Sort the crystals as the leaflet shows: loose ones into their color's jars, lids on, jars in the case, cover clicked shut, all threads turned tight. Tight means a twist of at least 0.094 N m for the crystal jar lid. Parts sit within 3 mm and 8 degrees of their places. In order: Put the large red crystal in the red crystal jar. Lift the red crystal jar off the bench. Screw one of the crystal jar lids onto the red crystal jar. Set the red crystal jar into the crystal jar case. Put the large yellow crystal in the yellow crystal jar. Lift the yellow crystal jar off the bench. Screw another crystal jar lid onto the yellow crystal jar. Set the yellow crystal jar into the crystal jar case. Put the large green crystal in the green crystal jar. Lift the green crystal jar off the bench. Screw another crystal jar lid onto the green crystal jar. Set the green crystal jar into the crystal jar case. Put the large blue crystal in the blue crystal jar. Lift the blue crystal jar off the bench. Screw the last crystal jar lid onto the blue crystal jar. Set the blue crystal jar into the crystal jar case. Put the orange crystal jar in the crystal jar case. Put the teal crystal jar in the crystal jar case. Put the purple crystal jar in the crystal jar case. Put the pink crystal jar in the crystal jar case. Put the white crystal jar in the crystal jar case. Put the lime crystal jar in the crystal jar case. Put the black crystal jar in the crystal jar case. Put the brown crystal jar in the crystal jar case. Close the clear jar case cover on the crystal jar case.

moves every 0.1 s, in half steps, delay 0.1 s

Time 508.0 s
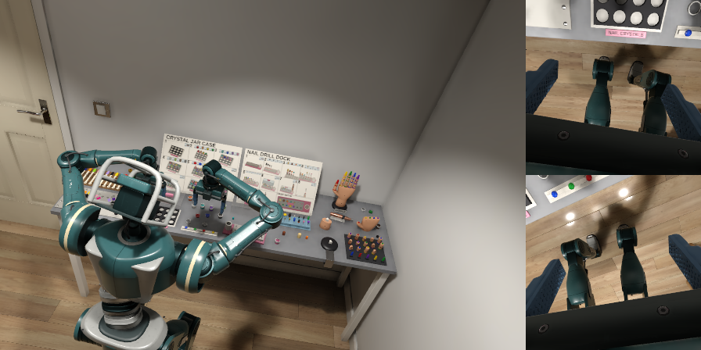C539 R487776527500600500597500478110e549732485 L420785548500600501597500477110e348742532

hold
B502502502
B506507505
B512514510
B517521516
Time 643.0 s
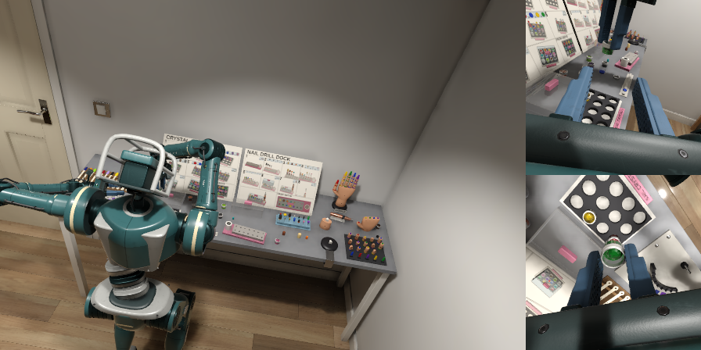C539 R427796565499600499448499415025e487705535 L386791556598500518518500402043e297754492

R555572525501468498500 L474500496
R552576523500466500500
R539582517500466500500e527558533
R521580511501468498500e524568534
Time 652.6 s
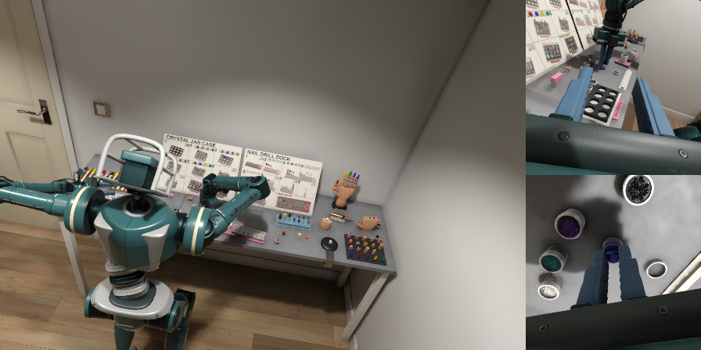C539 R483833573499600499560500420013e538743534 L379791555598500518518500402043e297750489

hold
hold
hold
hold
R500504500
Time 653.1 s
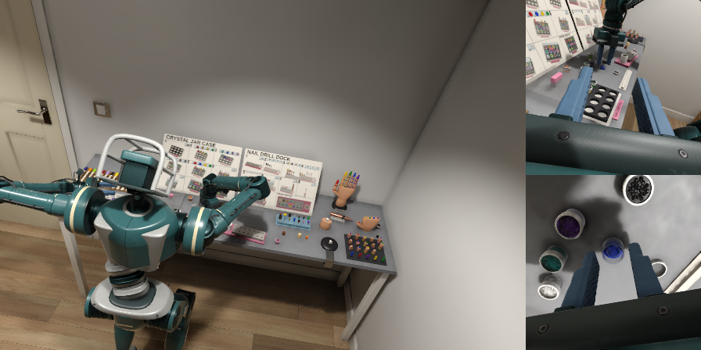C539 R483833573499600499560500420033e538743534 L379791555598500518518500402043e297750489

R498506499
R498508499
R498508499
hold
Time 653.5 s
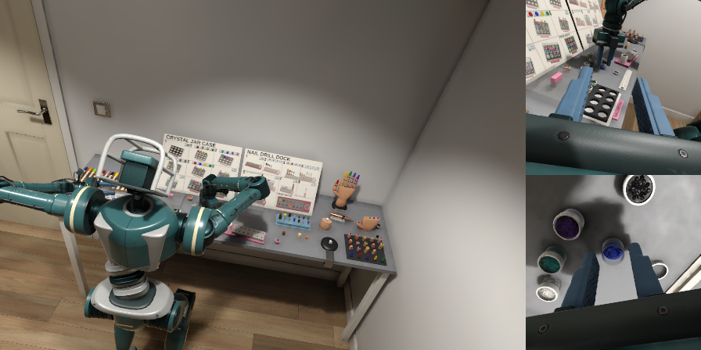C539 R483834573499600499560500420033e537744535 L379791555598500518518500402043e297750489

R500502500
hold
hold
R500500500500500500467
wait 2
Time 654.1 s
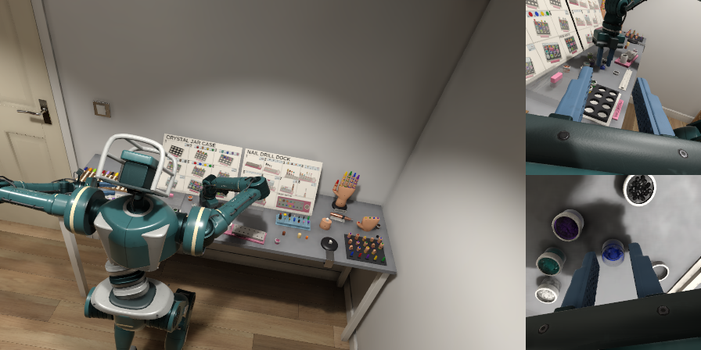C539 R483834573499600499560500420030e537744535 L379791555598500518518500402043e297750489

hold
hold
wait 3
R500482500 L518500504
R497462501500498500500 L541500506
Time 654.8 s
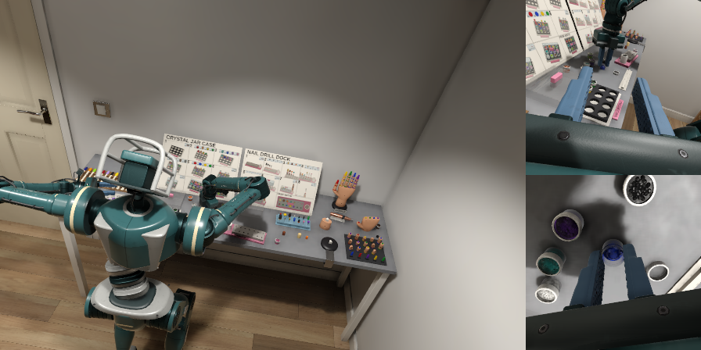C539 R483834573499600499560500420021e537744535 L379791555598500518518500402043e297750489

R489446498500484500500 L570500512
R474438496500470500500 L593500517
R453432492500462500500 L605500520
R430432488500460500500 L608498519500498500500
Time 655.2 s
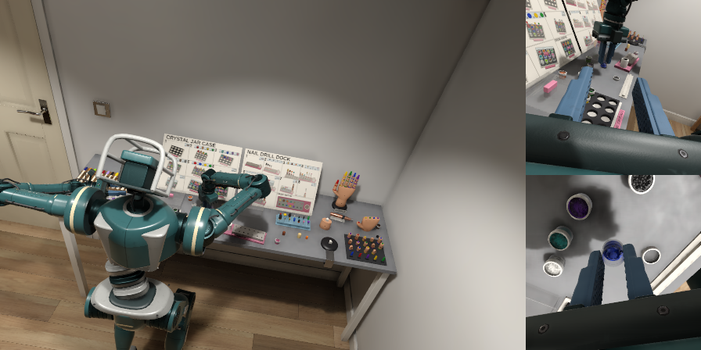C539 R480824573499600500569500427021e538740533 L393791558598500518518500402043e297759495

R420432486500462500500e453462523 L608498519
R417432486500462500500e446460523 L602500518
R415432485500462500500 L579500513
R416434484500462500500 L550500510
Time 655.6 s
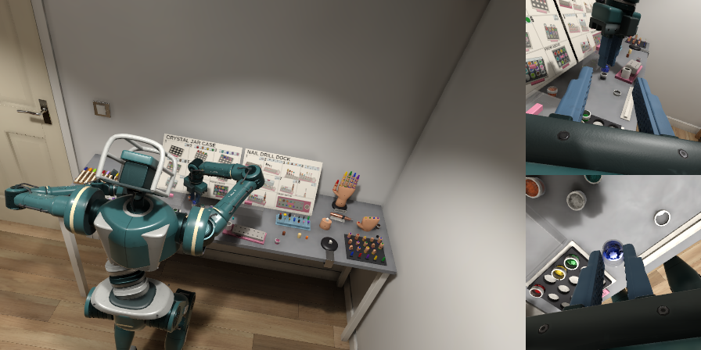C539 R464809570500600500587500451021e528732538 L416791562598500518518500402043e303776509

R416434484500462500500 L525502506
R417436486500462500500 L508502502
R415436485500460500500 L500500500
R413438484500462500500e429474513
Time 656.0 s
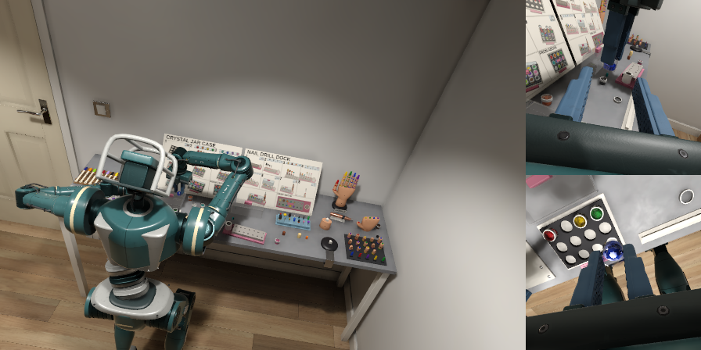C539 R445794566500600500598500478021e515726542 L423791563598500518518500402043e306780514

R409450484500462500500e423478511
R411464485500462500500e423488511
R430484488500468500500e438498509
R453502492499476502500
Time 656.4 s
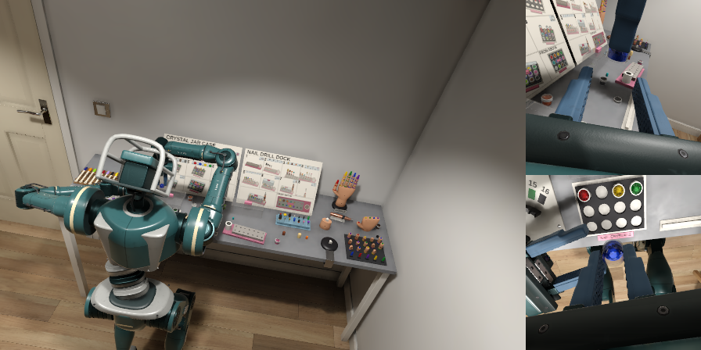C539 R426783563500600500600500508021e499721545 L423791563598500518518500402043e306779514

R477506495499488502500
hold
hold
hold
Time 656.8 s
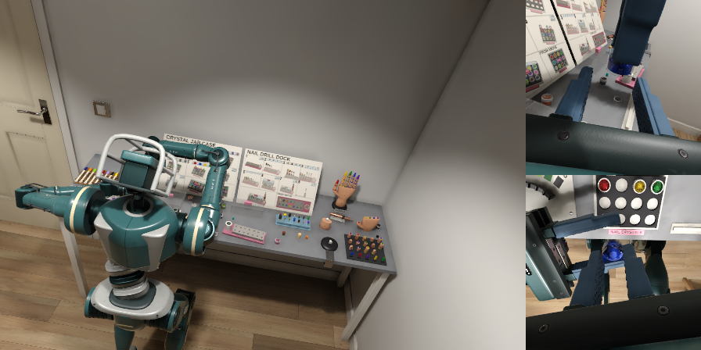C539 R420783561500600499598500519021e493722546 L423791563598500518518500402043e306779514

hold
hold
R500510500
R502518501
R500520500
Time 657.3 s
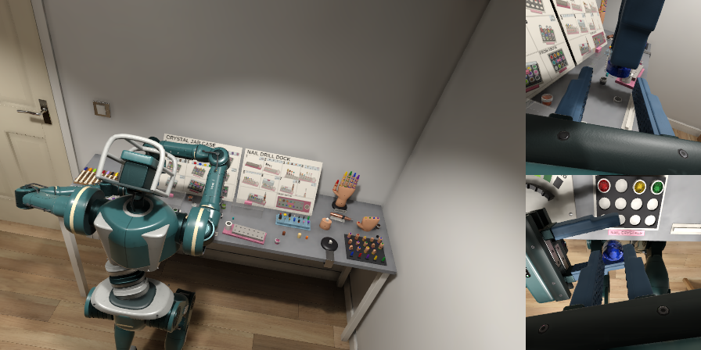C539 R420784562500600500598500519021e493723546 L423791563598500518518500402043e306779514

R500516500
R499510497500498500500
hold
hold
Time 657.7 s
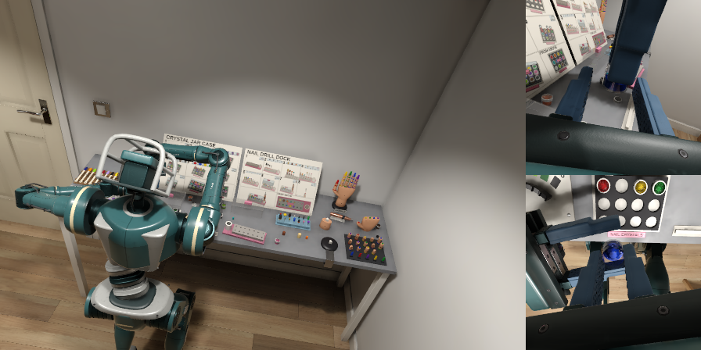C539 R420787561500600500598500519021e493724547 L423791563598500518518500402043e306779514

hold
L500500500500500500460
L500500500500500500460
L500500500500500500460
hold
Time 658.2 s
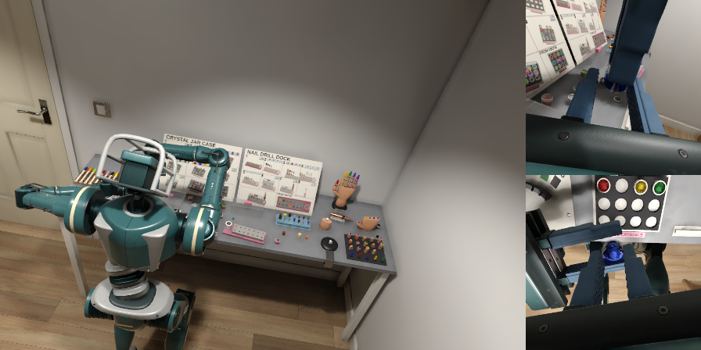C539 R420787561500600500598500519021e493724547 L423791563598500518518500402027e306779514

R500500500
hold
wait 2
R500500500500500500513
hold
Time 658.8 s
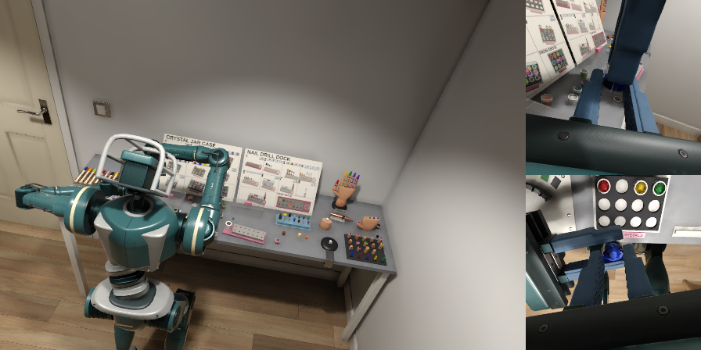C539 R420787562500600500598500519021e493724547 L423791563598500518518500402022e306779514

hold
hold
hold
hold
R503486499
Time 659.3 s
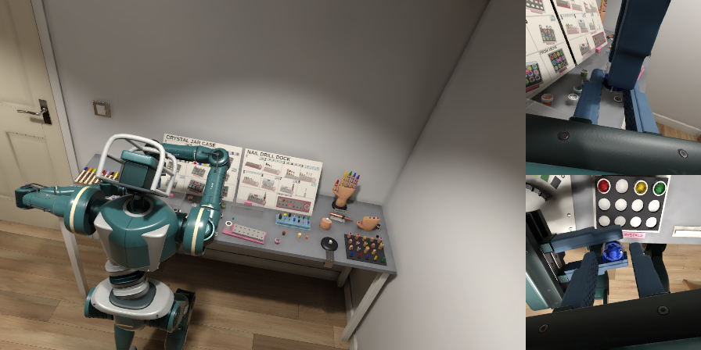C539 R420787561500600500598500519034e493724547 L423791563598500518518500402022e306779514

R510472499
R539476498500494500500
R568492497500486500500
R583518495500482500500e578508487
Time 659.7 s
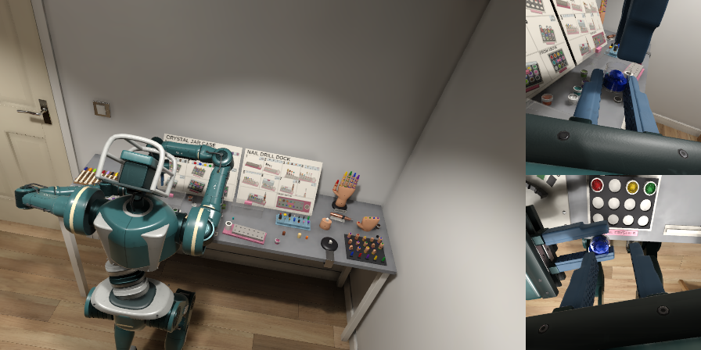C539 R426783561500600500597500523034e497723545 L423791563598500518518500402022e306779514

R588544495500480500500e581520487
R585560496498482499500e578530487
R582564497498482499500
R580566495500482500500
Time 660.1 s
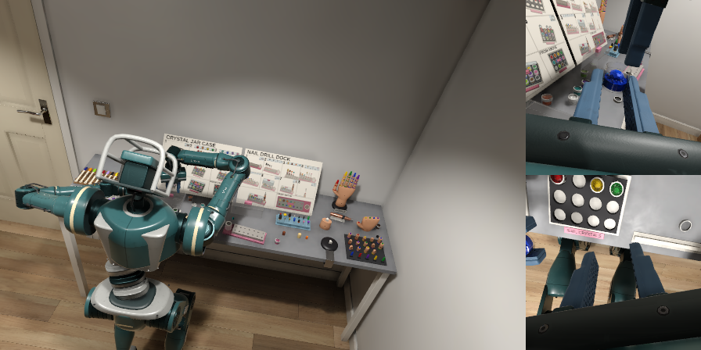C539 R444793560500600500593501536034e515727543 L423791563598500518518500402022e306779514

R579566494500482500500
R578566496500482500500
R578568496501482498500
R578570496501482498500e555536468
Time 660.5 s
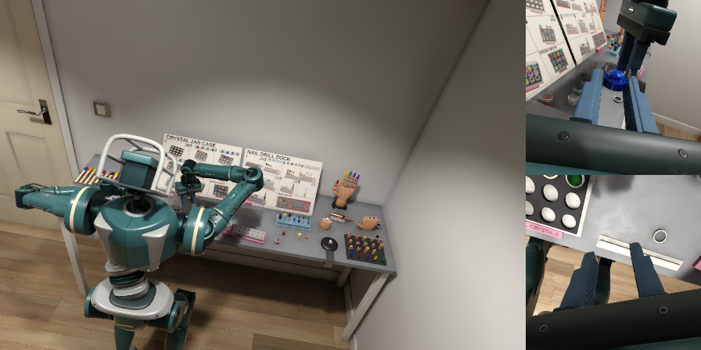C539 R462808560499600500587501549034e530736538 L423791563598500518518500402022e306779514

R579570494498482499500e553532464
R571570495500482500500
R560572497500484500500
R540560499500486500500
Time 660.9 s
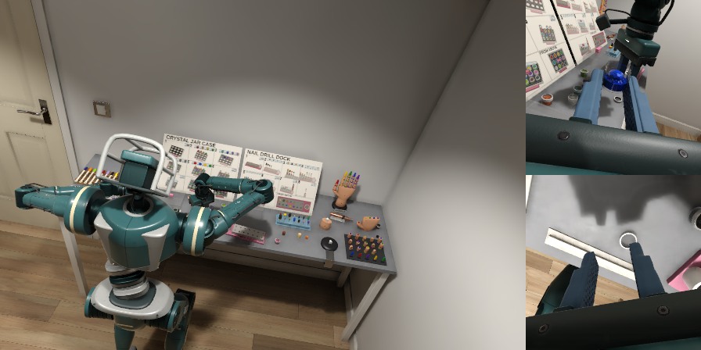C539 R478823558499600500580501560034e542744530 L423791563598500518518500402022e306779514

R522542499501488498500
R507520500
R502506501
R500500500500500500500
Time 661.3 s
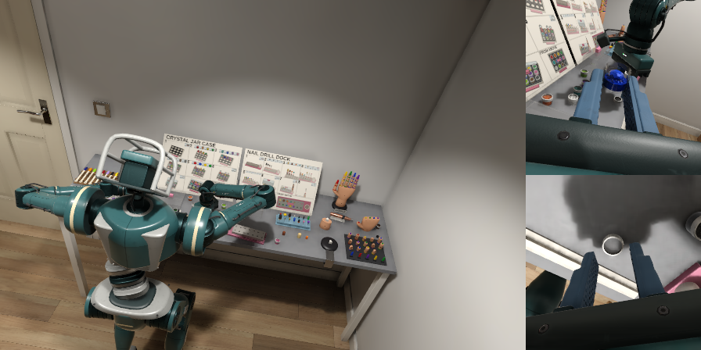C539 R482831558500600500575500566034e545749528 L423791563598500518518500402022e306779514

hold
R498502499
R500514500
R500528500
R500530500
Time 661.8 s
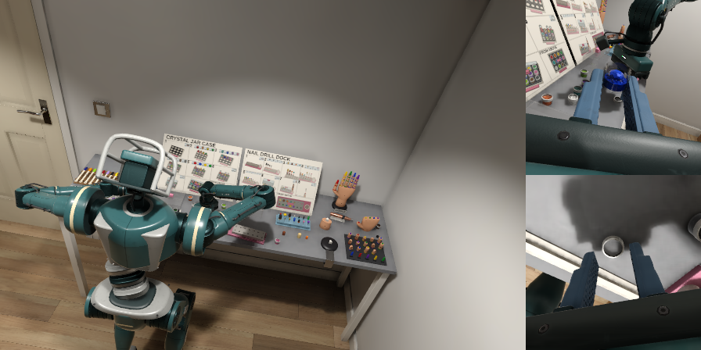C539 R482833558500600500575500566034e545750528 L423791563598500518518500402022e306779514

R500526500
R500514500
hold
R500500500
